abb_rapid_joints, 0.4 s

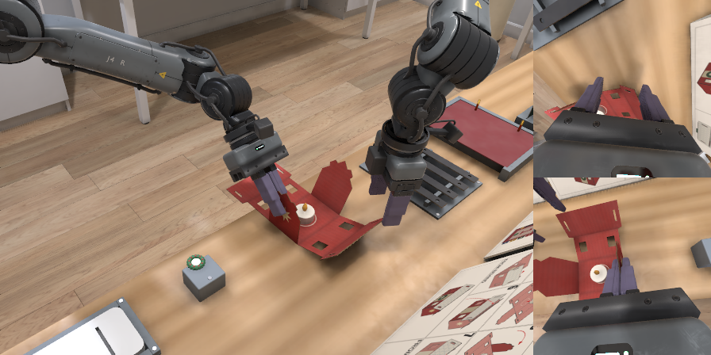R joints -3 14 -74 84 56 -36 -154, 323 -35 857, 71 2 -70, 2 -100 0, 5. L joints 53 18 -93 69 -62 -27 11, 437 99 874, 1 0 -100, 84 -55 1, 64. Torso joints 721. Base. Camera 712 -428 1411, -55 51 -66, 65 76 4
T_ROB_R: MoveAbsJ [-3.3,14.5,-73.5,83.8,56.0,-36.0,-154.3], vmax, fine, tool0;
T_ROB_R: g_MoveTo 4.9;
T_ROB_L: MoveAbsJ [53.1,18.4,-92.5,68.9,-62.0,-27.2,11.3], vmax, fine, tool0;
T_ROB_L: g_MoveTo 64.2;
Set_torso [721.3];
Set_base [0.0,0.0,0.0];

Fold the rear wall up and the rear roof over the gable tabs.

T_ROB_R: MoveAbsJ [-3.3,14.4,-73.3,83.7,55.7,-36.3,-154.1], vmax, fine, tool0;
T_ROB_R: g_MoveTo 1.2;
T_ROB_L: MoveAbsJ [56.2,21.5,-95.7,77.6,-64.3,-26.5,0.5], vmax, fine, tool0;
T_ROB_L: g_MoveTo 64.0;
Set_base [0.0,0.1,0.0];
